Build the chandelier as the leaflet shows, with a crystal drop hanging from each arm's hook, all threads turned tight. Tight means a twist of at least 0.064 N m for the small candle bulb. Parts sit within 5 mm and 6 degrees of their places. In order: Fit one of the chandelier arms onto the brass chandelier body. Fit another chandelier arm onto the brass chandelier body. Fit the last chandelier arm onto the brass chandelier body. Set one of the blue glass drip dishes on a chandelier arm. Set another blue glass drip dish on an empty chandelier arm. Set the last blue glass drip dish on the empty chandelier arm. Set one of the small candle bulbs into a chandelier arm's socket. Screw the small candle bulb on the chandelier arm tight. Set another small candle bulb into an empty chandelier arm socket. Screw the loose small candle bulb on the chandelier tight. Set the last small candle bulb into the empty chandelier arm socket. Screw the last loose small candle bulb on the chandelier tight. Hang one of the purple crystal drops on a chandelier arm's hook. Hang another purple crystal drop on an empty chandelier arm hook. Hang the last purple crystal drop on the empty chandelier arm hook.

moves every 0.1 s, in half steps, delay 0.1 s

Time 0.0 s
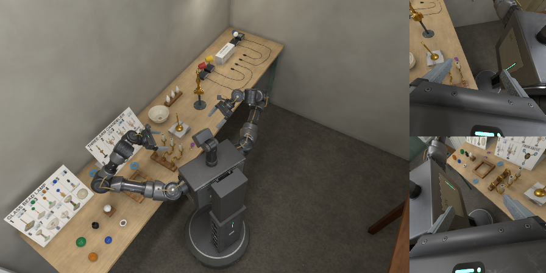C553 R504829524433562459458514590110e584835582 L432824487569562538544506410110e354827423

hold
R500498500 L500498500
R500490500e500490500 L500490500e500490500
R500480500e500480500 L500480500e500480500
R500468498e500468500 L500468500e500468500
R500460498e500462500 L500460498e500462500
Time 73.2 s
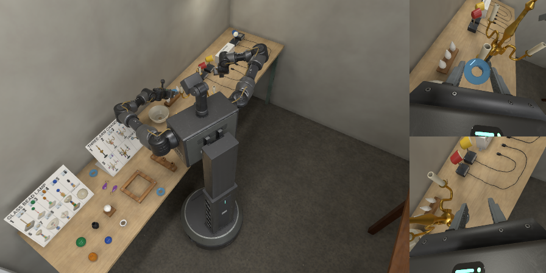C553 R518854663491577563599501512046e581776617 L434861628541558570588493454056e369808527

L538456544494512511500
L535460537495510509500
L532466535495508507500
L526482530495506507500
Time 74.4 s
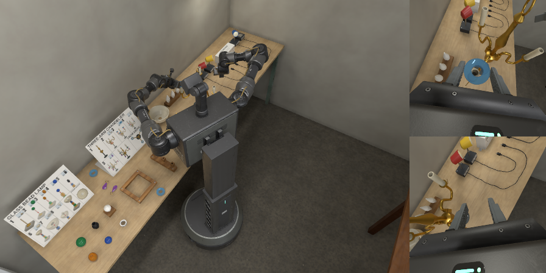C553 R518854663491577563599501512046e581776617 L445856641542566562583499444056e389798543

hold
L500502500
L498506502
L498510502498498500500
L498510502
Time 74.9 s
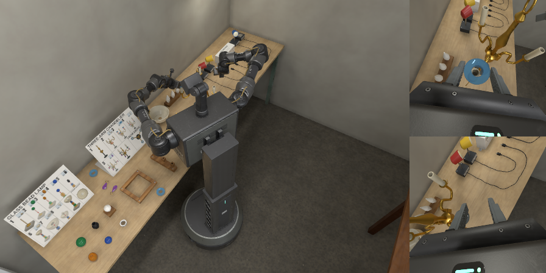C553 R518854663491577563599501512046e581776617 L445857641542566562583499444056e389798543

L500508500
L500508500
L500510500
L500512500500498500500
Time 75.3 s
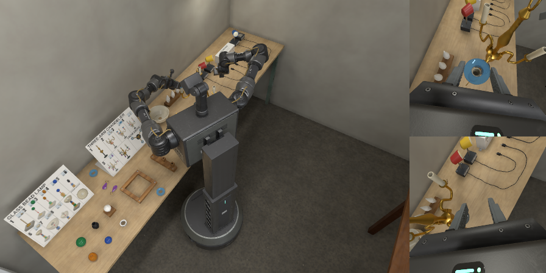C553 R518854663491577563599501512046e581776617 L445859641542567561583498445056e390799543

L500512500
L500512498
L500510498
hold
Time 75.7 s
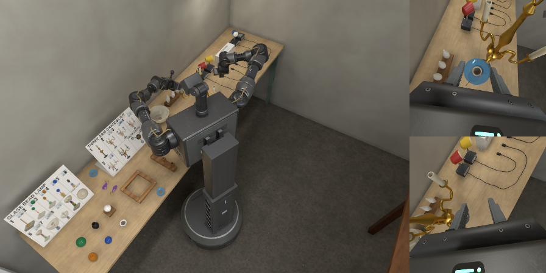C553 R518854663491577563599501512046e581776617 L445862641541567562584498446056e390801543

hold
hold
L500514500
L500530500
L500548500
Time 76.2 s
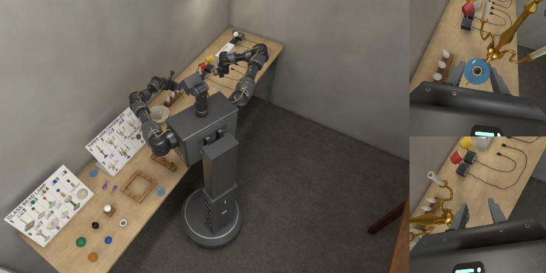C553 R518854663491577563599501512046e581776617 L445864641541567562584498446056e391803543

L500552500502500502500
L500548500
L498536500500500500520
L498520500
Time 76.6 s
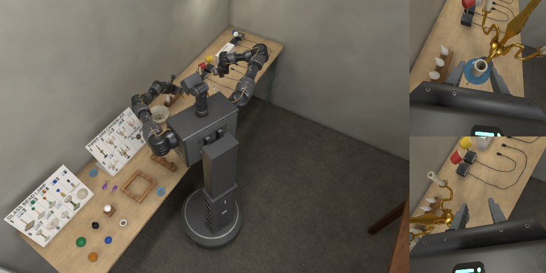C553 R518854663491577563599501512046e581776617 L445872642541567562584499445056e393808543

L498508498500500500500
hold
hold
L500498500
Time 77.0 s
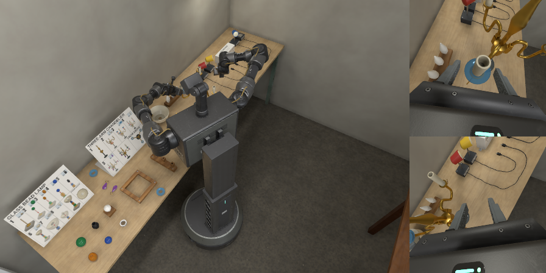C553 R518854663491577563599501512046e581776617 L445875641541567562584499445076e393810543

hold
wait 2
L492484487
L483466475
L473454464e447460477
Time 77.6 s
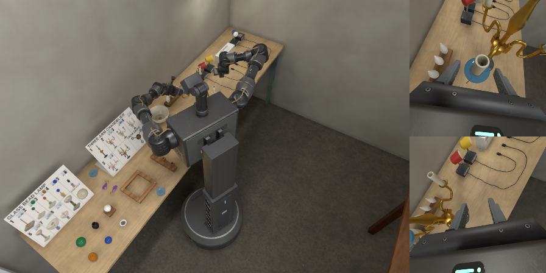C553 R518854663491577563599502512046e581776617 L444872639541567562584499446076e389808542

L466454453500498500500
L452468441500492500500
L439484431500486500500
L426498423500480500500
